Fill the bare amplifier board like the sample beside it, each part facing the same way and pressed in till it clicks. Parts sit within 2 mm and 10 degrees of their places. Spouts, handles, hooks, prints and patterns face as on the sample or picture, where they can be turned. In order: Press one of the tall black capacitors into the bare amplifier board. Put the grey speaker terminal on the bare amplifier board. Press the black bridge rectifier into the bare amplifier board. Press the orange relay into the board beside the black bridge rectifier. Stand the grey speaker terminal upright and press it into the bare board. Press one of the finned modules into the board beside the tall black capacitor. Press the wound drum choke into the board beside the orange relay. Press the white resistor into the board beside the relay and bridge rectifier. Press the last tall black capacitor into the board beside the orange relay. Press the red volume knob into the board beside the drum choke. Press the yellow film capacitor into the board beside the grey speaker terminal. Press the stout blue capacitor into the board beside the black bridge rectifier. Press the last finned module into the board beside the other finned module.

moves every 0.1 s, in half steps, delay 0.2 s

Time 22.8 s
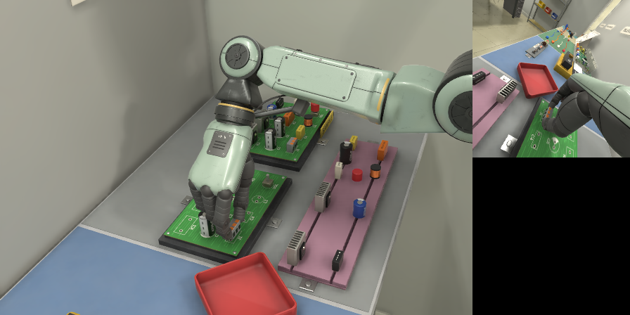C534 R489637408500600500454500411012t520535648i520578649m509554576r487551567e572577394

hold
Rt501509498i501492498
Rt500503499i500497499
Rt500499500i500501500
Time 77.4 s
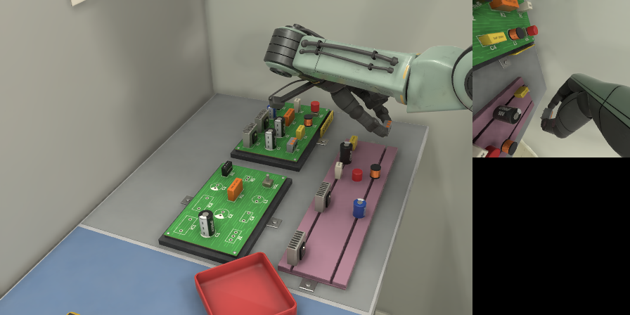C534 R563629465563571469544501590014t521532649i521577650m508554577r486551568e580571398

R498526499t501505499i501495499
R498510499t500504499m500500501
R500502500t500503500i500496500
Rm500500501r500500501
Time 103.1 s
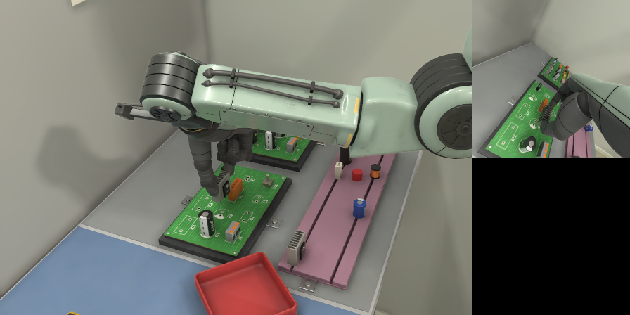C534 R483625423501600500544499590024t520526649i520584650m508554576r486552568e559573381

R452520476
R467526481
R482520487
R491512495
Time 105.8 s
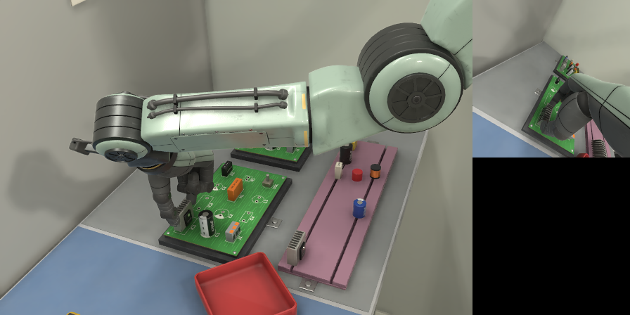C534 R468633416499600501544500590023t520527649i520583650m508554576r486552568e543562379

R505526499t502528492i504471491
R505530499t502531491i504469490
R505532499t502532491i505468490
R505534499
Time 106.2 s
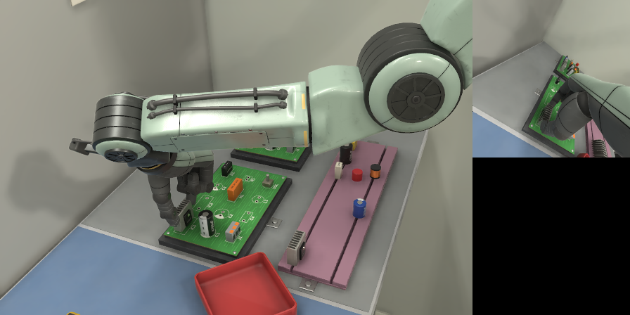C534 R468634416499600501544500590022t520527648i520583650m508554576r486552568e543562379

hold
hold
hold
R503518499t503527493i505472492
R503508499t502524494i504475493m500500499
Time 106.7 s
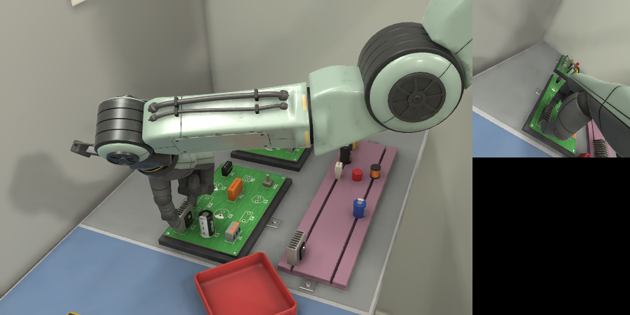C534 R468634416499600501544500590022t519528648i520583650m508554576r486552568e543562379

R500502500t502522495i504477494
R500496500t501520496i503479495
R500496500t501519496i503480495
Rt501518496i502481495
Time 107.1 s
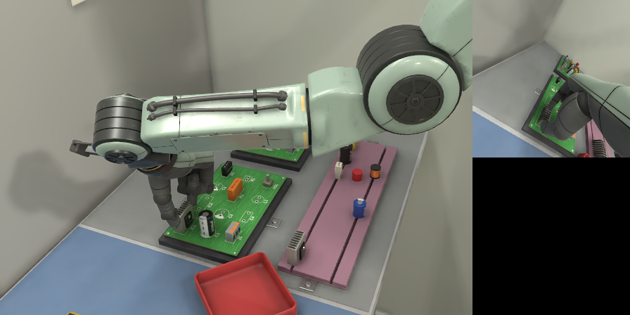C534 R468634416500600500544500590023t520527648i520584650m508554575r486552568e543562379

hold
Rt501517496i503482495
Ri503482496
hold
Rt500513497i501487497
R500500500t500504499i500495499
R500504500t500499500i500500499
R500502500i500501500
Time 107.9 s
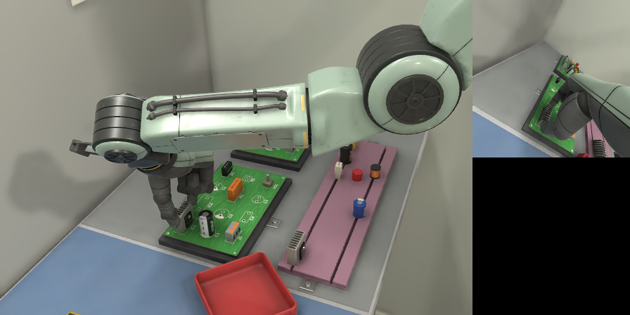C534 R468634416500600500544500590023t520527649i520584650m508554575r486552568e543562379

R500498500t500499500
R500492500i500501500
R500482500t500497500i500502500
R502470501t500496500i500505500m500499504r500499503
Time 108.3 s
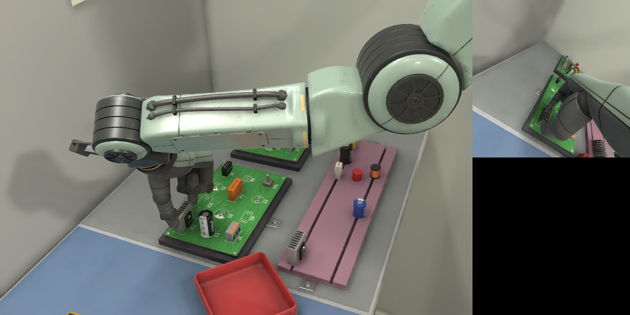C534 R468634416500600500543500590026t520525649i519586650m508554575r486552568e543562379

R503464499t500497500i500504500m500498508r500499506
R510474503t500499500m500499510r500499506
R521488508m500499509r500499507
R549498515m499500506r500499506
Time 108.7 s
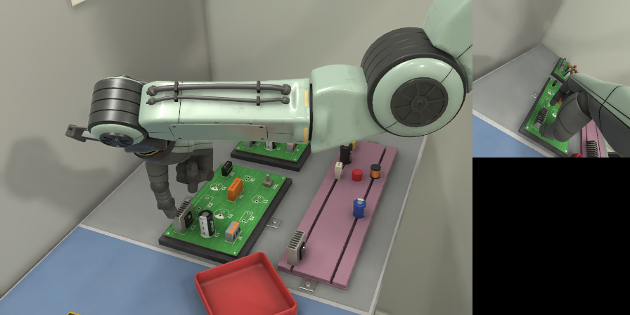C534 R468627416500600500543500590031t519522649i519590650m508553581r486550572e544563379

R573500522r500498505
R595500528m500500502r500499503
R606500533
R612502534
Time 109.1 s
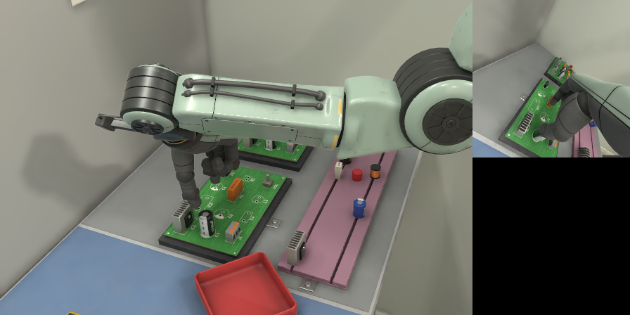C534 R481626421500600500543500590031t520522649i520591650m508552588r486549579e554570380

R616502536
R617502537
R616502536
R616502536
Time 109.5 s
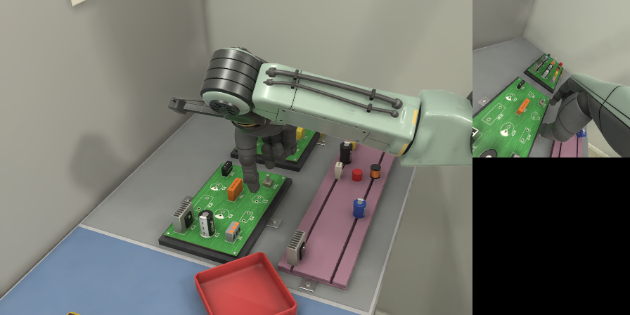C534 R506626429499600500543500590031t520522649i520591650m508552589r486549580e577580380

R616502536
R616500536
R612500534
R603502531501500498500
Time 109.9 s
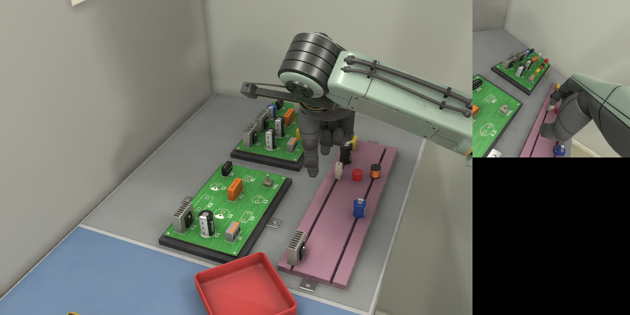C534 R532626438500600500543500590031t520522649i520591650m508552589r486549580e598585377

R587502526
R559506519
R531510511
R513510505
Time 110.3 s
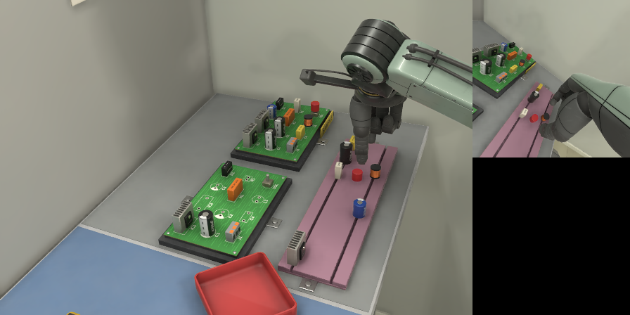C534 R553626445500600499543501590031t520522649i520591650m508552589r486549580e613585370

R503508502
R500504500
hold
hold
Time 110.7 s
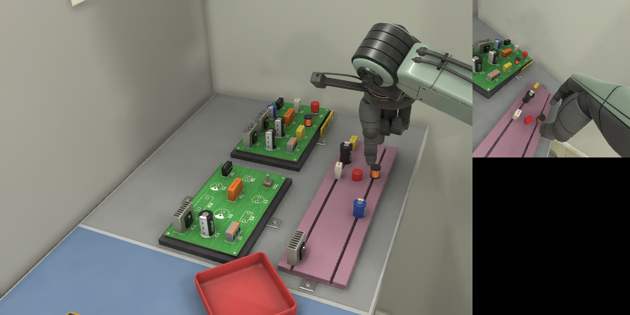C534 R556628446500600500543500590031t520522649i520591650m508552589r486549580e616584367

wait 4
Rt500503500i500497500
Rt500505500i500495500
R502502501i500495500
Rt500504500i500495500
R500500500t500504500i500495500
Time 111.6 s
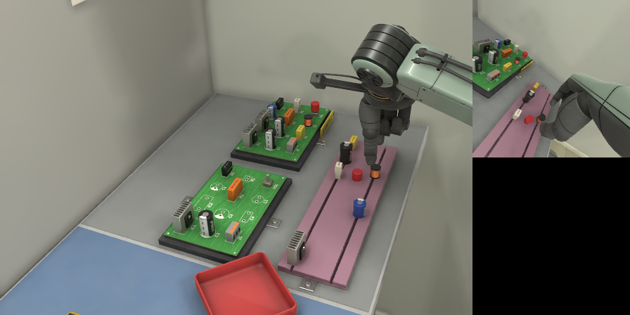C534 R556628446500600500543500590027t520524649i520589650m508552589r486549580e616584367

Ri501495500
Rt500504500
Ri500496499
Rt499500500i500499500
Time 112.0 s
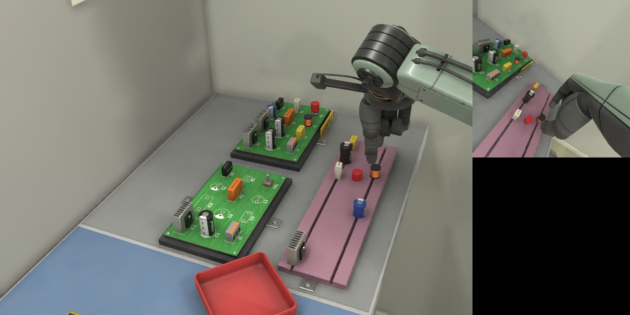C534 R556628446500600500543500590020t520529649i520583650m508552589r486549580e616584367

Rt500501500i500499500
R502504501t500505499i500496499m500500499r500500499
R503510502t500501500i499500500m500500501r500500501
R506520501
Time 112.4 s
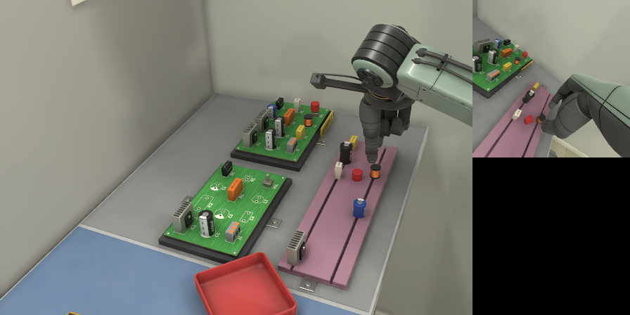C534 R556628446500600500543500590017t519531649i521580650m508552589r486549580e616584367

R506532501r500500501
R503538502i500501500
R502536501
R500528500
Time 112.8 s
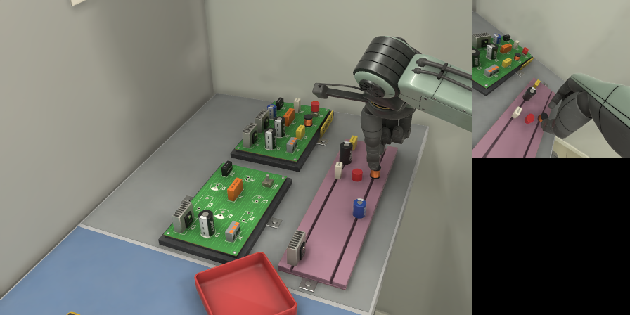C534 R557634446500600500543500590016t519532649i520581650m508552590r486549580e617584367

R500518500
hold
R500502500
hold
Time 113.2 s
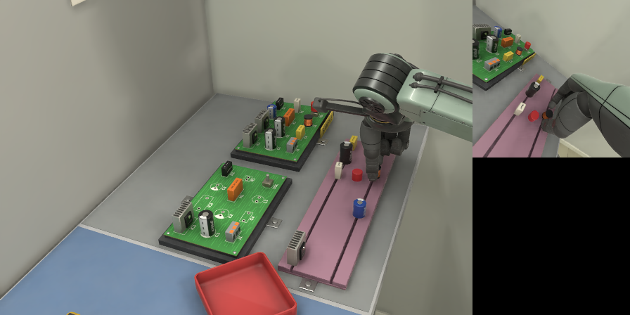C534 R557640447500600500543500590016t519531649i520581650m508552590r486549580e617584366

hold
Rt500502500i500499500
Rt500505500i500496500
Rt500505500
Rt500505500i500496500
Rt500504500i501496500
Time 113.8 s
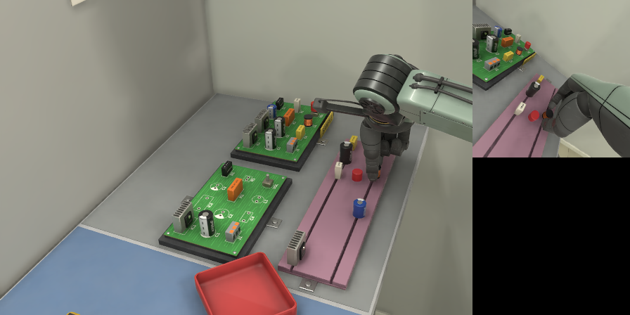C534 R557640447500600500543500590012t520534649i520579650m508552590r486549580e617584366

Rt500504500i501496500
Rt500504500i501496500
Rt500502499i500498499m500500499r500500499
Rt500506498i500494498m500500497r500500498
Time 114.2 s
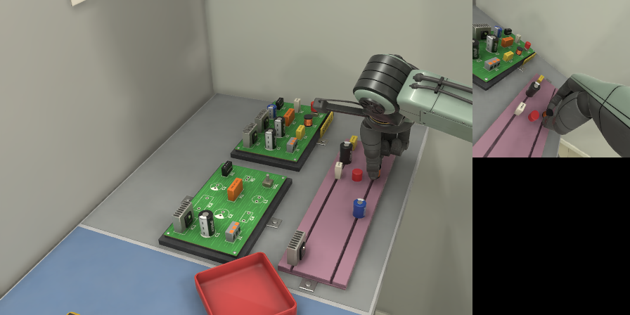C534 R557640447500600500543500590006t520538649i521575650m508552590r486549580e617584366

Rt501511497i501490497m500499496r500500496
Rt501512497i502489497m500500496
R500494500i502489497m500500496r500500496
R498484499t501512497i502488497m500500496r500500497
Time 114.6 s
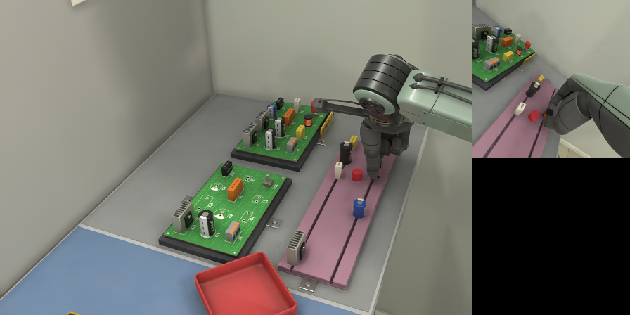C534 R557640447500600500543500590004t520540648i521574650m508552587r486549577e617584366

R488466497m500500496r500500497
R475450495m500500496r500501497
R451448489
R425456481m500500496r500501497
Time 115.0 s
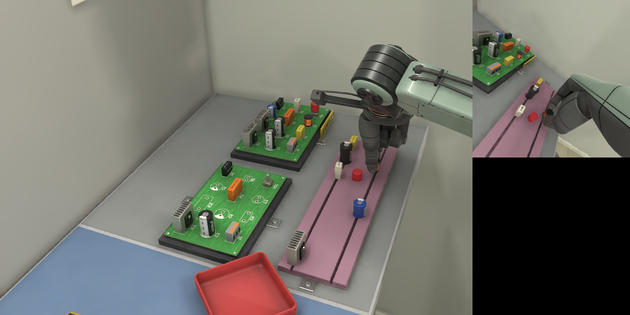C534 R555634446500600500543500590004t520540649i521574650m508552582r486549573e616584367

R405474476
R392490475m500501497r500501497
R387498475
R388500473
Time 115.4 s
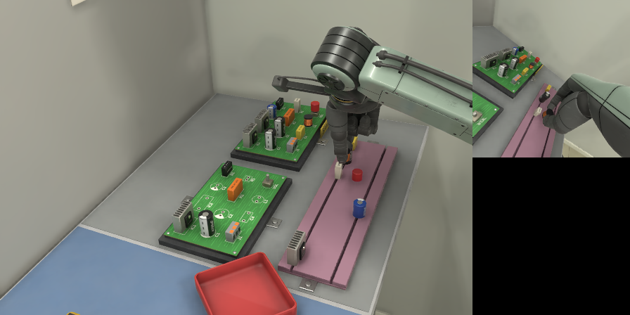C534 R538626441500600501543499590004t520540649i521574650m509552578r486550570e607585374

R391508472m500501499r500501498
R396518475
R413528478
R433532483
